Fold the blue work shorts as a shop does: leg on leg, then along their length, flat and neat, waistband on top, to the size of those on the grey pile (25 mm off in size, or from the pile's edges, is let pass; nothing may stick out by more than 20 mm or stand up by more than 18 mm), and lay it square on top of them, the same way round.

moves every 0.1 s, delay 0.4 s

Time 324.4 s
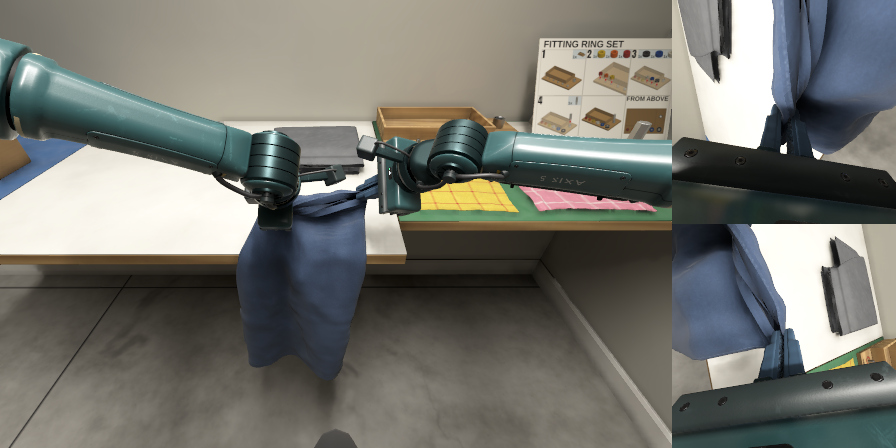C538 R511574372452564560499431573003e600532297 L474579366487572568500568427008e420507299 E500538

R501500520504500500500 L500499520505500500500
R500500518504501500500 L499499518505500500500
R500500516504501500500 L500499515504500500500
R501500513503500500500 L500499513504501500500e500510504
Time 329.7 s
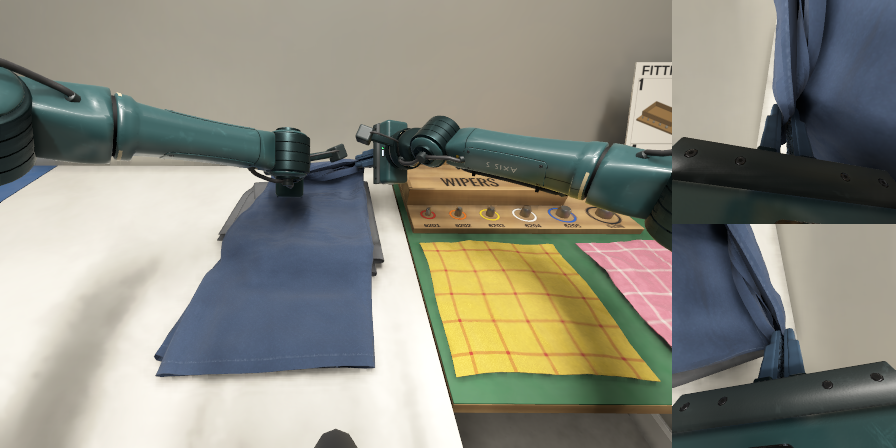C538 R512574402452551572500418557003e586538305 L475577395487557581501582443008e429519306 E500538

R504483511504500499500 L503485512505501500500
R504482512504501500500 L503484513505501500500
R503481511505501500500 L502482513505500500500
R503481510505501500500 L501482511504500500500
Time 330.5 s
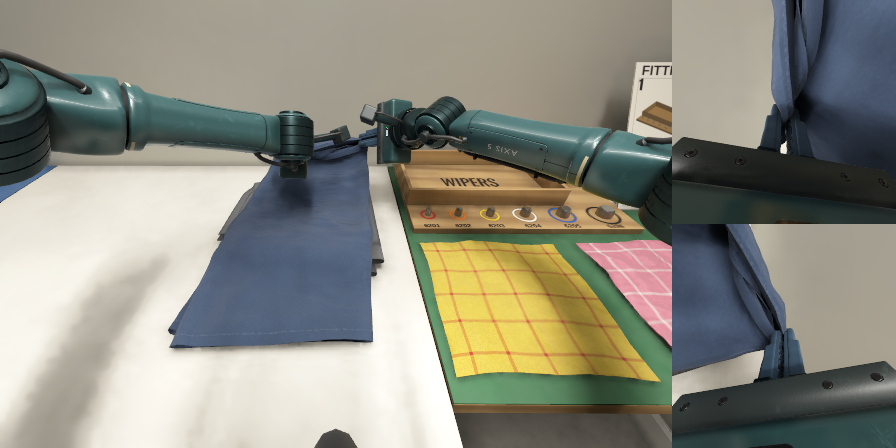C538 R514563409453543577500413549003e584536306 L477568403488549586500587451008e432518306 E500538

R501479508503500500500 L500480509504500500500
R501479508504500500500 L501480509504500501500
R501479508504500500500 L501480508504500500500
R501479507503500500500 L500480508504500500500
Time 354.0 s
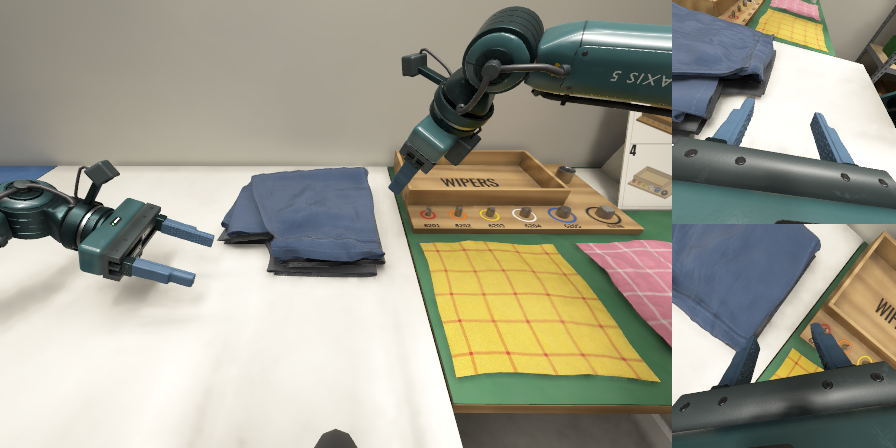C538 R527559360478587544566480572064e602515291 L451577329591540500500500400070e371545262 E500538

R484505528503515505500e473501513
R485505528503515505500e472503513
R485505528504514506500
R484505528504514506500
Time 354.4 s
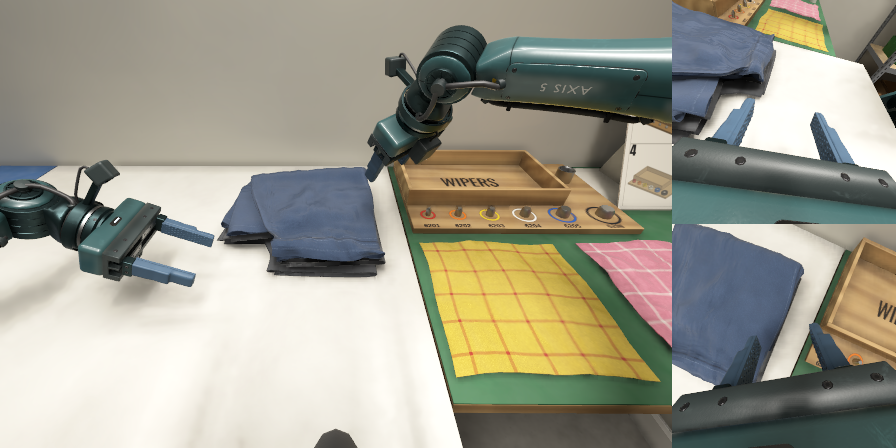C538 R520562372482583553583483554061e592515298 L451577329591540500500500400070e371544262 E500538

R485505528503515505500
R485505527503515505500
R486505525503513505500
R488504523503511504500
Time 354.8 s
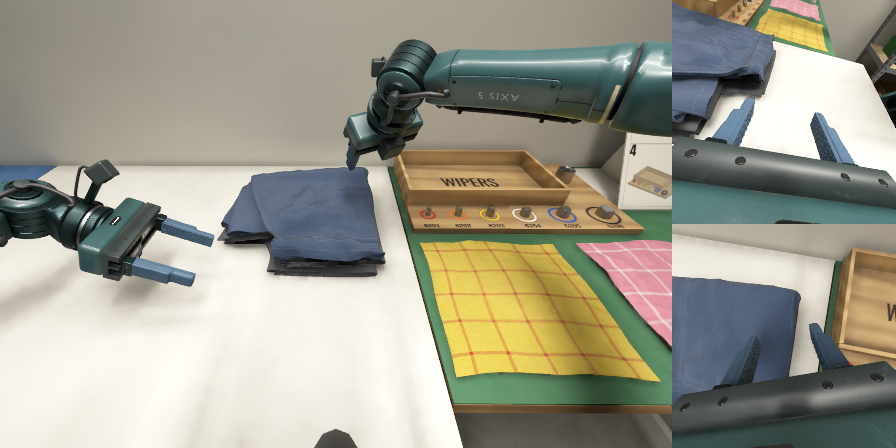C538 R514564385488579560594489534061e580516303 L451577329591540500500500400070e371544262 E500538

R490503519502510503500
R491502515502508503500
R493502511502506502500
R495501508501504502500
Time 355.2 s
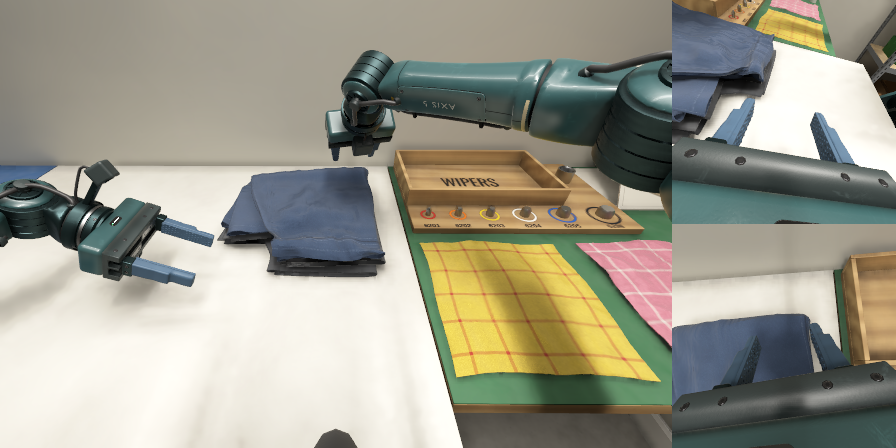C538 R507566396495576564599496513061e565521308 L451577329591540500500500400070e371544262 E500538

R498500504
R500500501500501500500
hold
hold
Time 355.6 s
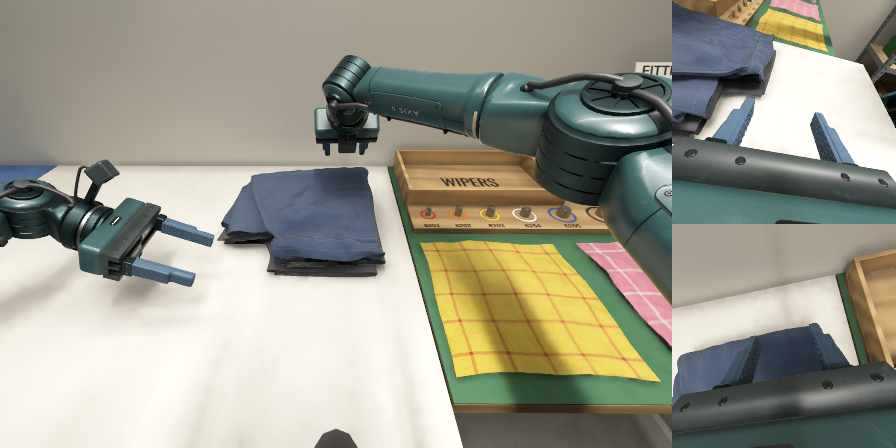C538 R504567402500575566600499501061e554524309 L451577329591540500500500400070e371544262 E500538

R500503501
R500506502
R501509503
R501511503501500500500
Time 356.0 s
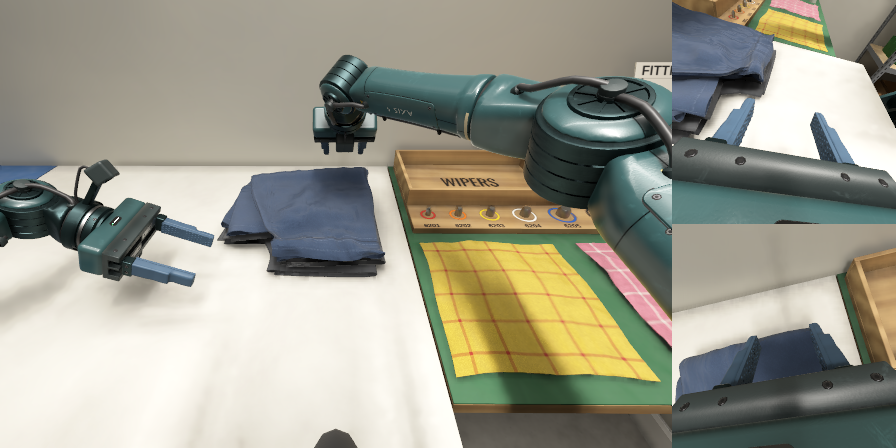C538 R504567403500575566600500500061e552525309 L451577329591540500500500400070e371545262 E500538

R501512503
R501514502
R500514502
R500513501
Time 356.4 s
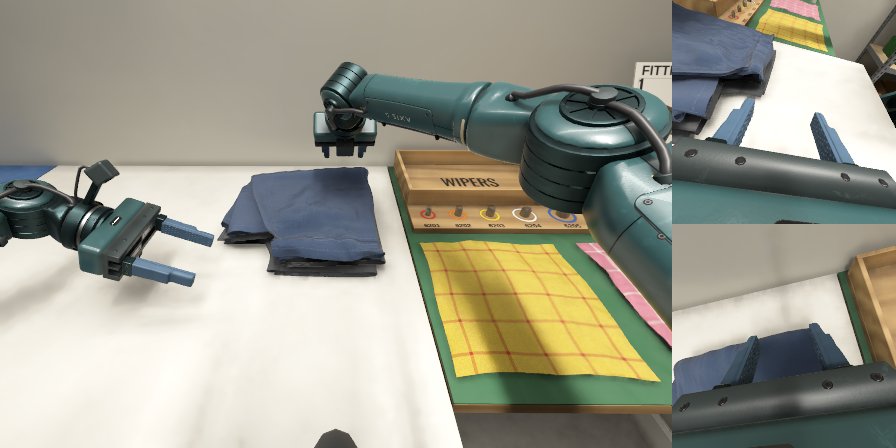C538 R504570404500575566600500500061e552527309 L451577329591540500500500400070e371545262 E500538

R501513500
R501514500
R500514500
R499512500500500500497
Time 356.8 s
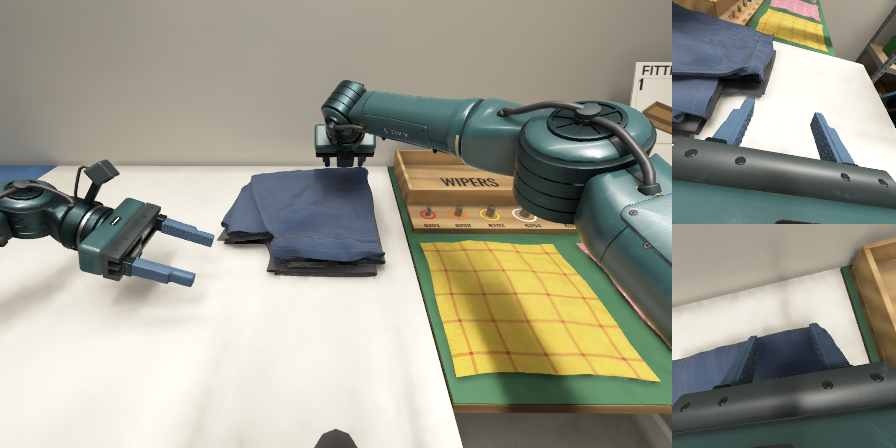C538 R504576405500574567600500500061e551530310 L451577329591540500500500400070e371544262 E500538

R500510500
R500508500
hold
R500502500
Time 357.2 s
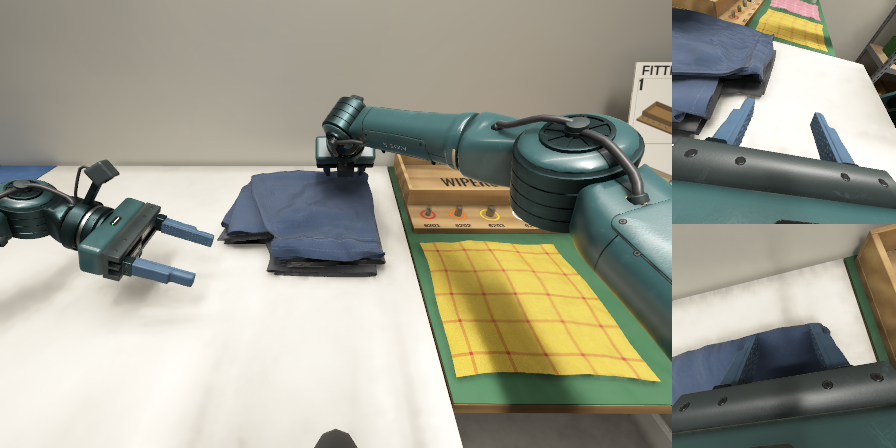C538 R504582405500574567600500500061e551532310 L451577329591540500500500400070e371545262 E500538

hold
R501501500500499500503
hold
R500500500500500500500
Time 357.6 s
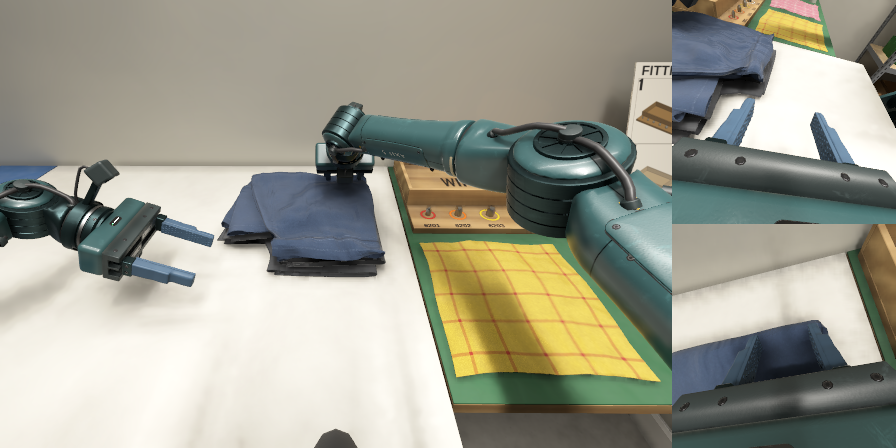C538 R504584405500574567600500500058e551534310 L451577329591540500500500400070e371544262 E500538

R499500500500500500497
hold
hold
hold
R500503500
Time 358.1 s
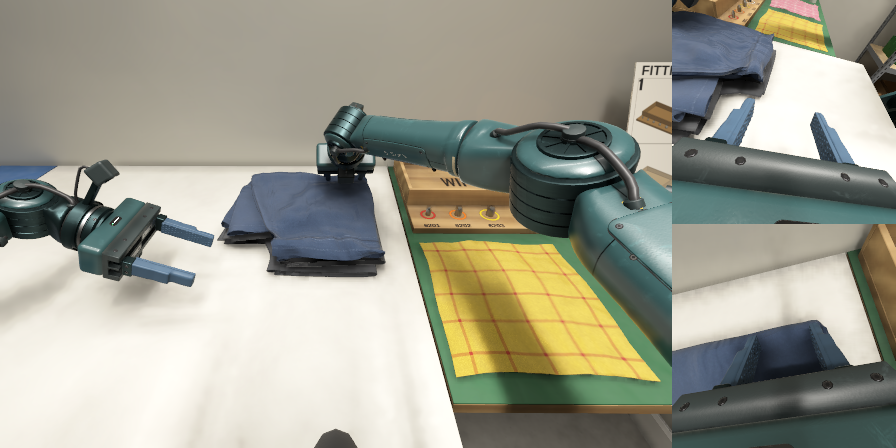C538 R504584405500574567600500500061e552534310 L451577329591540500500500400070e371545262 E500538

R500504500
R500504500500500500503
hold
hold
R500501500499500500497
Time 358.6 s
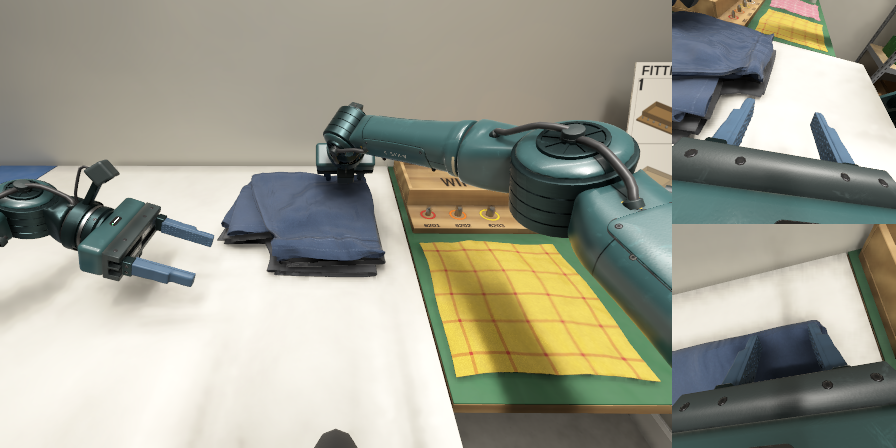C538 R504585405500574567600500501058e552534310 L451577329591540500500500400070e371545262 E500538

hold
R500501500500500500490
hold
R501501500500500500510
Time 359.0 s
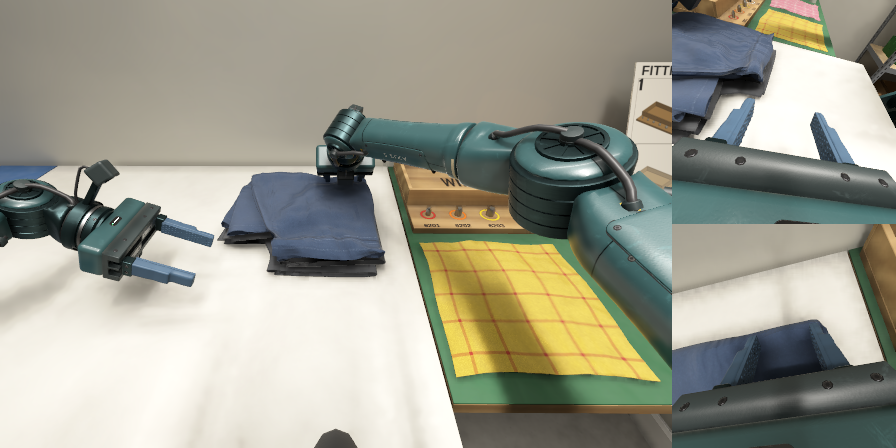C538 R504585405500574568600500501061e552534310 L451577329591540500500500400070e371545262 E500538

hold
R500500501
hold
hold
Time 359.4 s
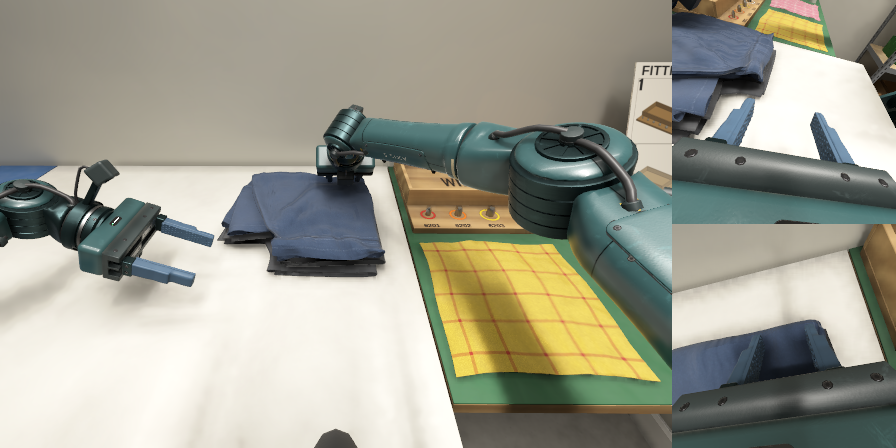C538 R504585405499574567600500500051e552535310 L451577329591540500500500400070e371545262 E500538

R500501500
hold
hold
R500497500
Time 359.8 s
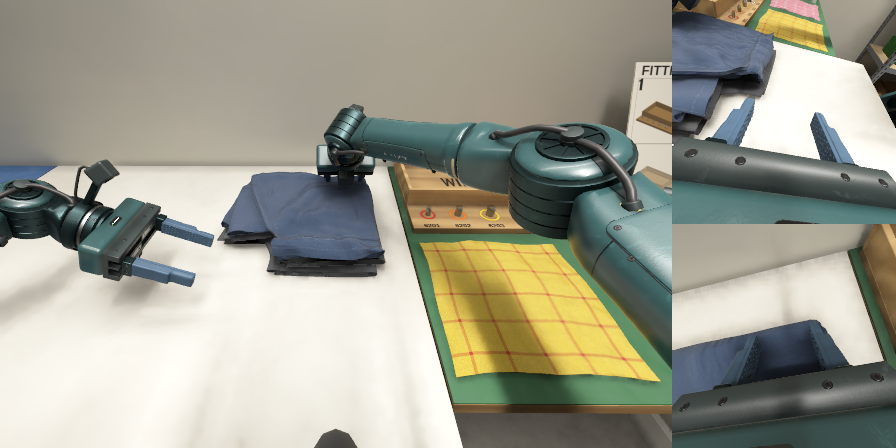C538 R504585405499574567600500501061e552535310 L451577329591540500500500400070e371545262 E500538

R500492500
R500486500
R500482500
R500481499
R499482499
R496482499
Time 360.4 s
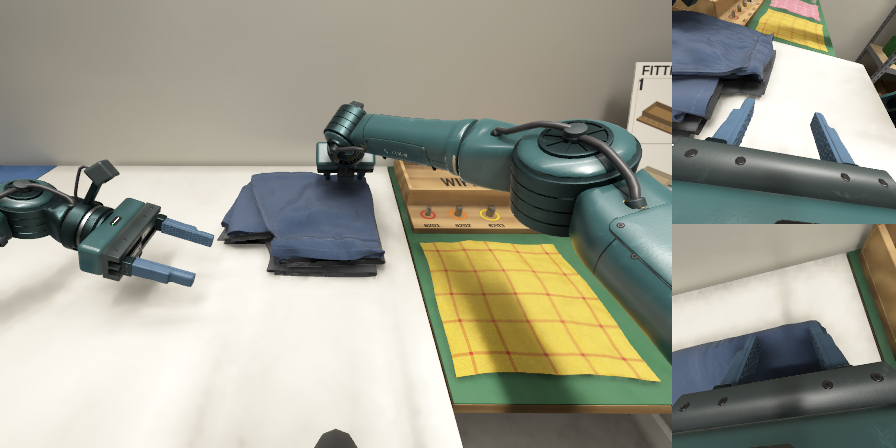C538 R504583405499574567600500501061e552534310 L451577329591540500500500400070e371544262 E500538

R493483498
R491483497
R490484497
R491488497
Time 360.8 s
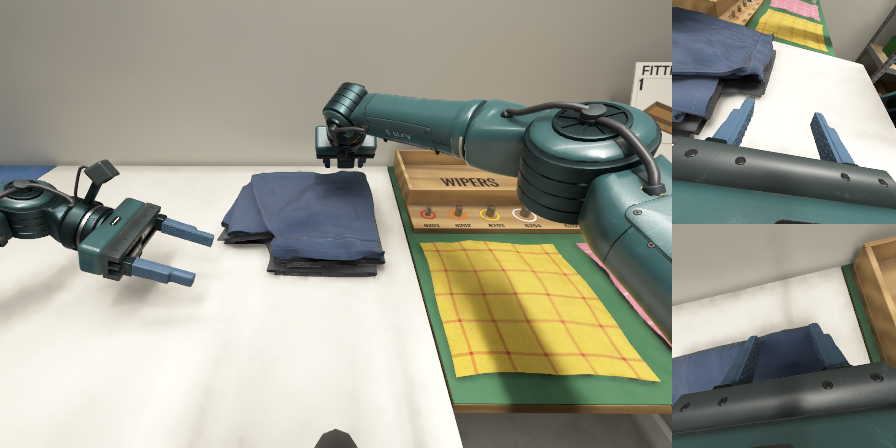C538 R504575404499574567600500501061e552530310 L451577329591540500500500400070e371545262 E500538

R493492498
R496496499
hold
R500500500
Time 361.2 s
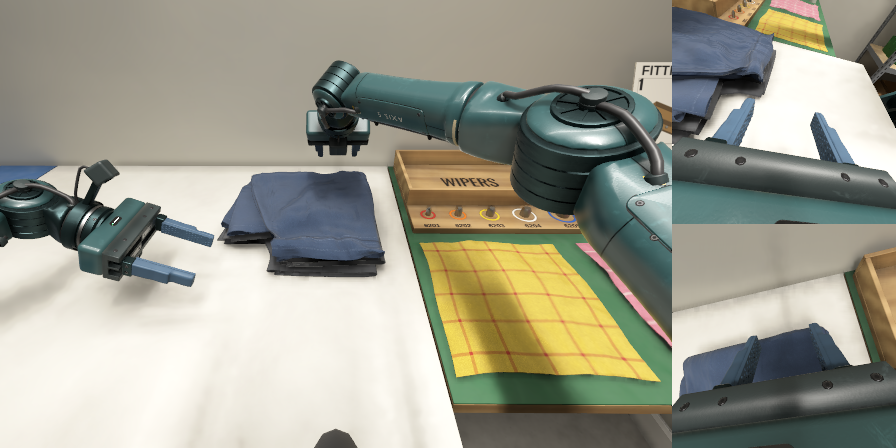C538 R500568403499574567600500501061e549527309 L451577329591540500500500400070e371545262 E500538

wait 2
R501498496 L499499499
R502496492501500500503 L497498499
R504493487501499500500 L496496499500500501500
R504491482501498500500e521482497 L495494499
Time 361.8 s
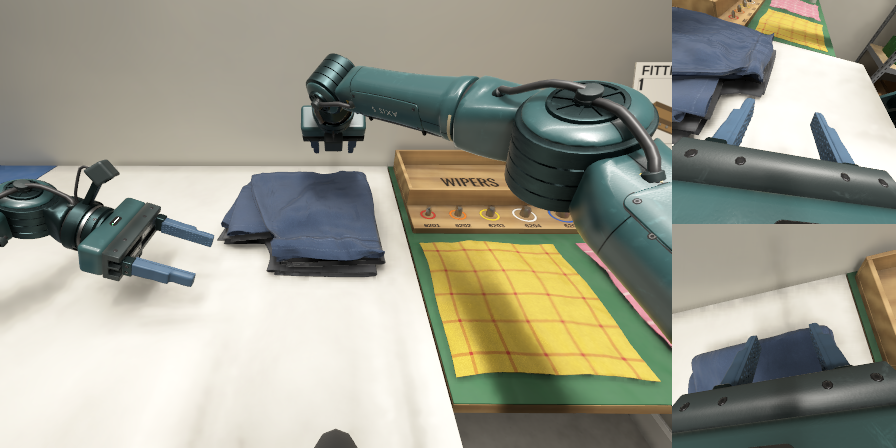C538 R498567402499574567600500501061e548526309 L451577329591540500500500400070e371545262 E500538

R506488478501498500500 L493493497
R507487474501498500503 L491492497500500501503
R508487472501497500500 L491491497
R509487470501497500500 L491491497500500501500
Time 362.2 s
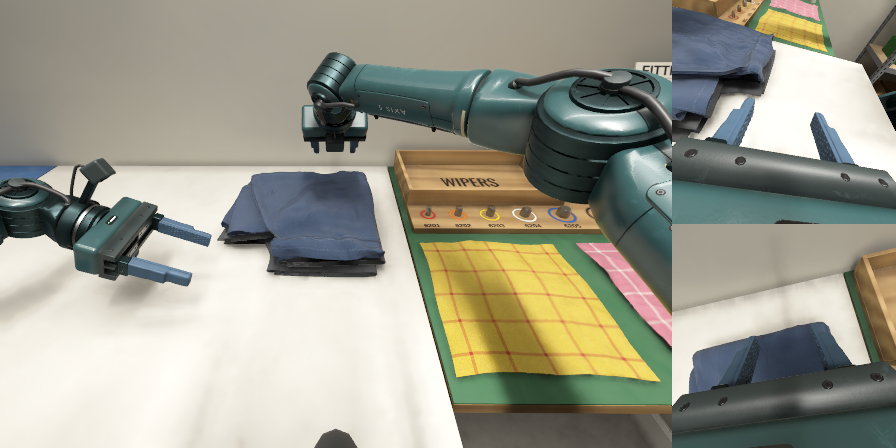C538 R499565399499574568600500501064e553523309 L450576329591541500500500400070e370544261 E500538

R511487469502497500500 L490491496500500502500
R512488469502497500504 L489490497
R512489469501497500500 L490490497500500501500
R512491470501497500500 L490491497500500501503
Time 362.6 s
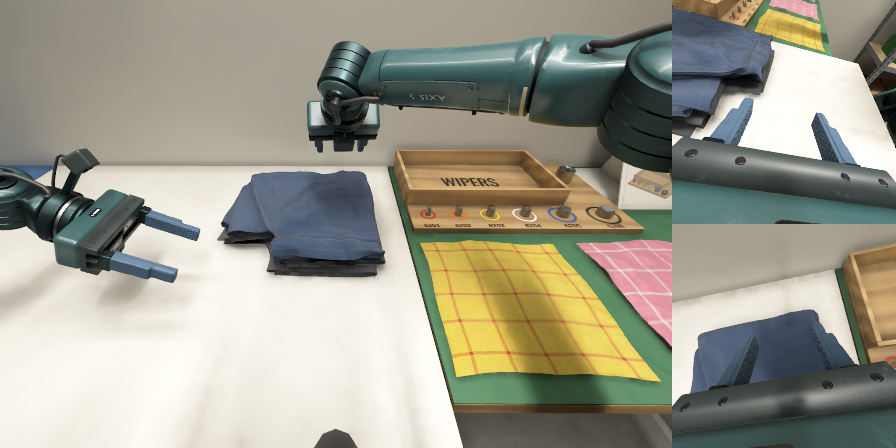C538 R502559388497572569600500505067e564514306 L447573328591542500500500400073e369543258 E500538

R513492470502496500500 L490491496
R514493471502495500500e528491484 L490490497500500501500
R515493471502495501500e529492482 L490490497500501502500
R516493471503495501504 L490491497
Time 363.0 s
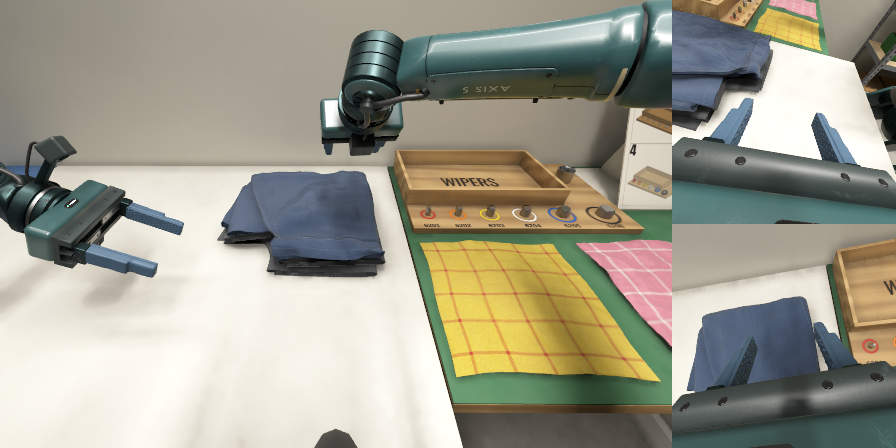C538 R507554375493570571600500509071e577508301 L442569326590544501500500400073e368542255 E500538

R517494471503494501500 L490491496500500501500
R518494471502495501500 L490491496
R519494472502495500500 L490491497500500501500
R520495472502495500503 L490490497500500502503
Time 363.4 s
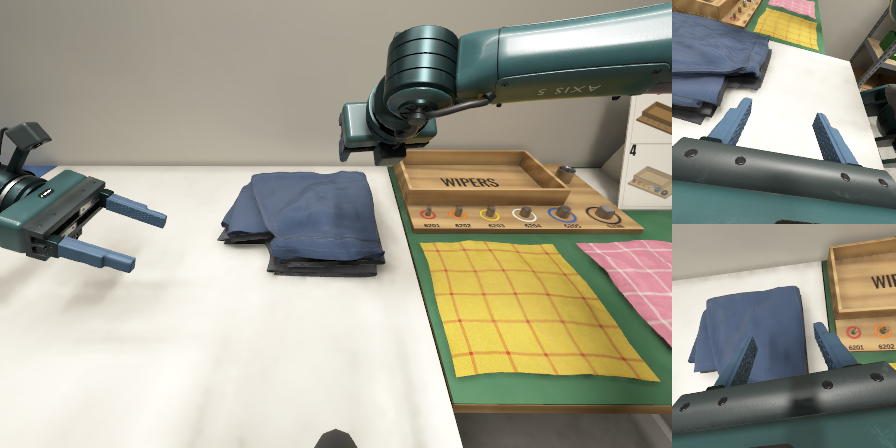C538 R513551362488567573599500516071e589505294 L438565325589546500500500400076e368541253 E500538

R521495471503495501500e531506473 L490490497
R521496472503495501500e530508471 L490491496500500501500
R520497474502495500500 L491492497500500501500
R520498476502495500500 L492492497
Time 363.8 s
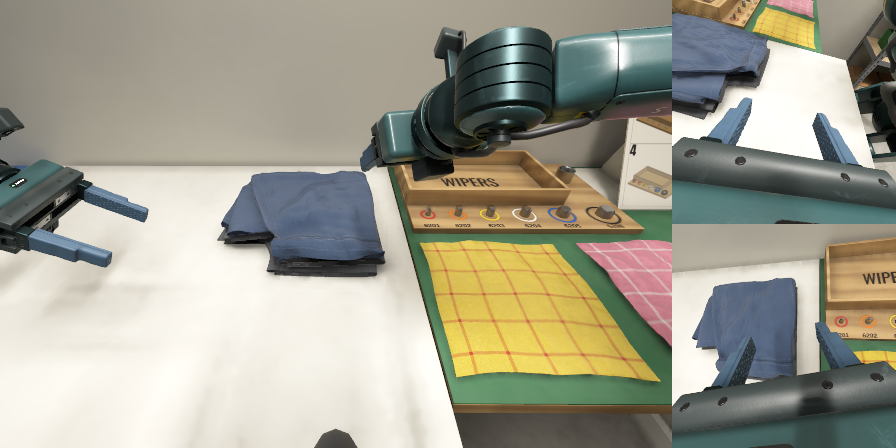C538 R521548349481563575597500524075e603506285 L434561323588547500500500400076e367540251 E500538

R518498479502496501500 L493492498500500501500
R515498483501497501503 L494494498
R511499488501498500500 L495496499
R507500492501498500500 L496497499
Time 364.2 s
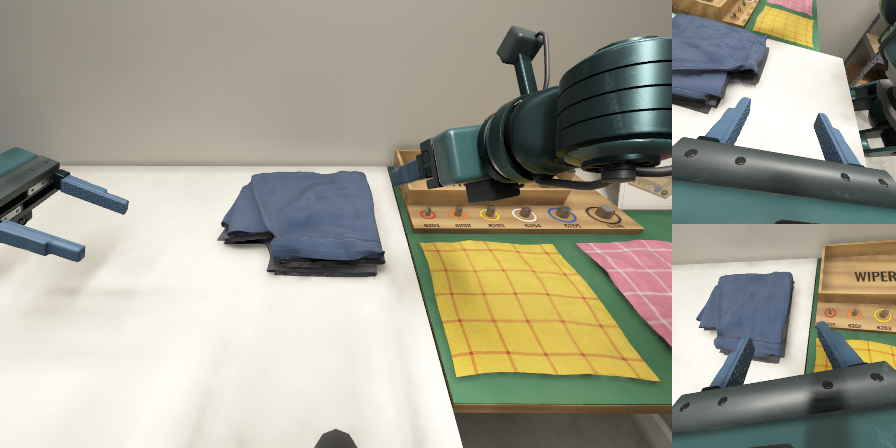C538 R530546337475560576595500531078e616510273 L429557322587549500500500400079e367540249 E500538

R504500496
L500500500500500501500
R500500500
hold
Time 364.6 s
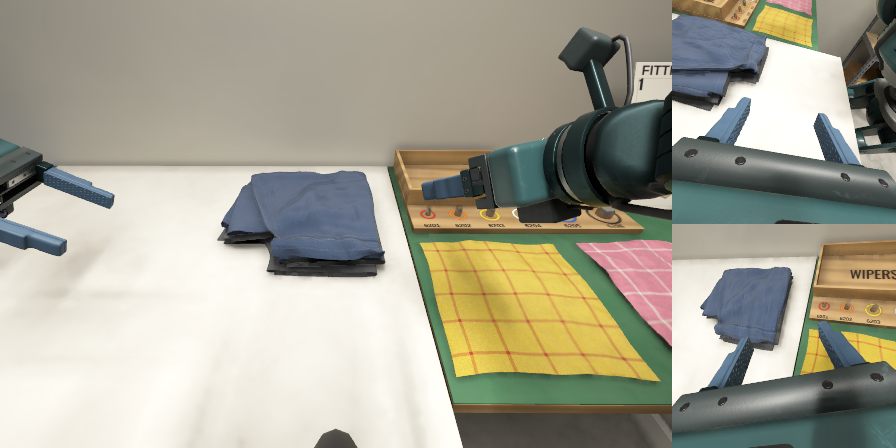C538 R537546329470558576593500536081e625516263 L426554321587550500500500400079e367539248 E500538

hold
hold
hold
hold
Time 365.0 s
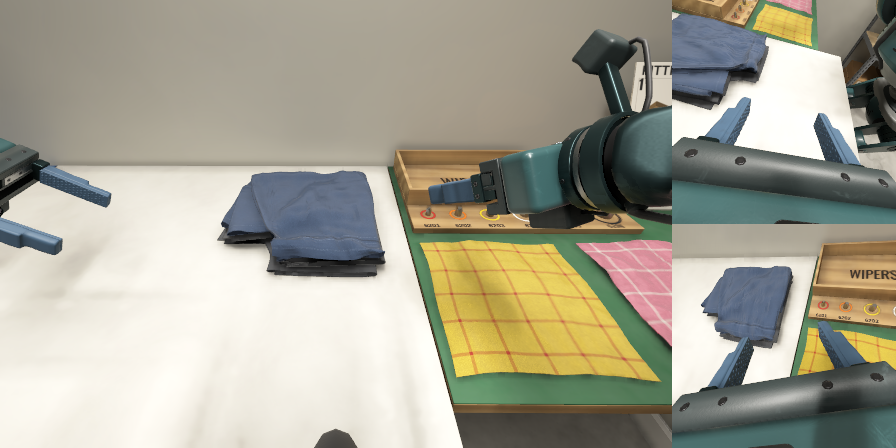C538 R538546328469557576593500537081e626518261 L426554321586550500500500400079e367539248 E500538

hold
hold
hold
hold
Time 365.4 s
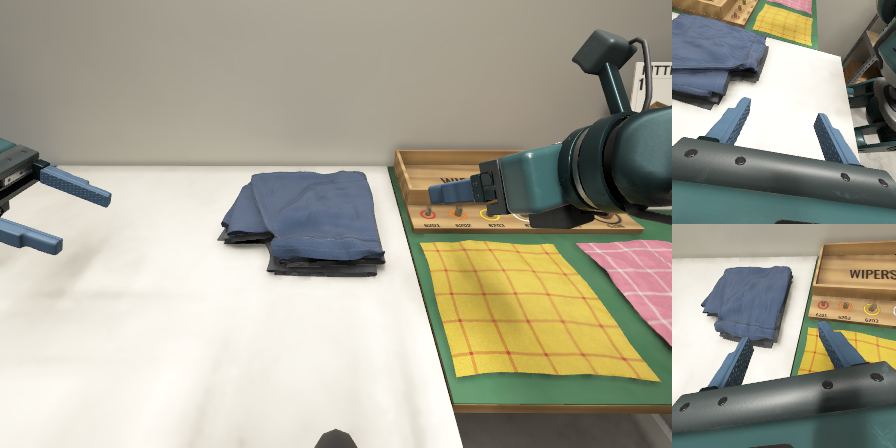C538 R538546328470557576593500537081e626518261 L426554321586550500500500400079e367539248 E500538

hold
hold
hold
hold
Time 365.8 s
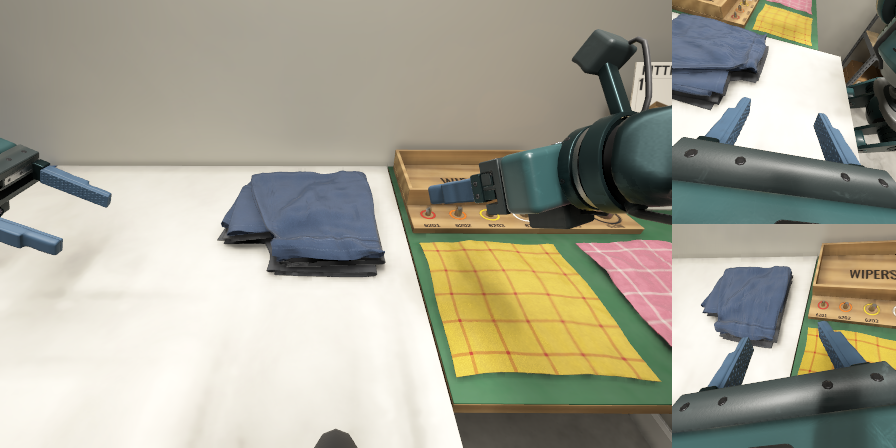C538 R538546328470557576593500537081e626518261 L426554321586550500500500400079e367539248 E500538

done
